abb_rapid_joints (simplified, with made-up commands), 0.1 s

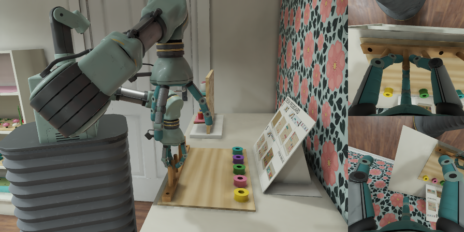R joints 144 77 -106 118 -128 156 104, 304 -411 351, 0 0 -100, 57 82 0, 142, tips 0 -82 147, 71 41 147, -71 41 147. L joints 72 2 -81 108 122 -129 68, 363 -76 84, 0 0 -100, -16 99 0, 14, tips 0 16 146, 14 -8 145, -12 -7 145. Torso joints 397. Base. Camera 184 -995 530, 20 94 -26, 98 -22 -5
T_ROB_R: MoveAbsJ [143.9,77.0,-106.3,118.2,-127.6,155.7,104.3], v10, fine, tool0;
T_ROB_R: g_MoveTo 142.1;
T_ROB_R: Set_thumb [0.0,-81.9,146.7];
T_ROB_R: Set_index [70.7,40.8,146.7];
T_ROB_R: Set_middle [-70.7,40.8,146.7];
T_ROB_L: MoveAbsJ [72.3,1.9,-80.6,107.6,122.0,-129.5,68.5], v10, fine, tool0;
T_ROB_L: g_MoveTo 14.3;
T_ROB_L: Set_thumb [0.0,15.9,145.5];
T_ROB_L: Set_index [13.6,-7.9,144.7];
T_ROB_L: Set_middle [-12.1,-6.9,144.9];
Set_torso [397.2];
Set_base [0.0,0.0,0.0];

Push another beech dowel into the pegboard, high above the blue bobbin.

T_ROB_R: Set_thumb [0.0,-81.8,146.7];
T_ROB_L: MoveAbsJ [73.3,1.9,-80.5,107.9,122.9,-129.2,68.8], v40, fine, tool0;
T_ROB_L: g_MoveTo 0.0;
T_ROB_L: Set_thumb [0.0,9.8,143.7];
T_ROB_L: Set_index [7.1,-4.2,142.5];
T_ROB_L: Set_middle [-5.2,-3.2,142.7];
Set_base [0.0,-0.1,0.0];
